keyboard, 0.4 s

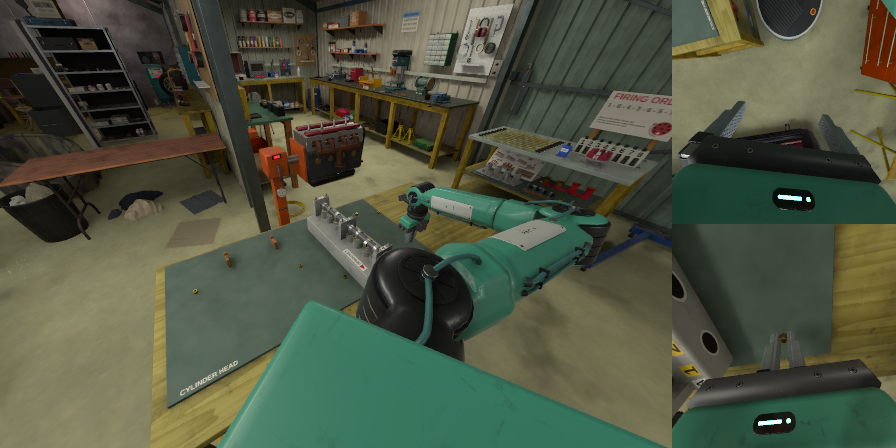R 287 594 650, 0 100 1, 85 -1 53, 11. L -420 90 -222, 1 100 0, 17 -1 -98, 110. Base. Head -66 38. Camera 664, 0 62 78, 100 0 0

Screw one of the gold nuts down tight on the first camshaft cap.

R> a5 r25 s5 q17 x11
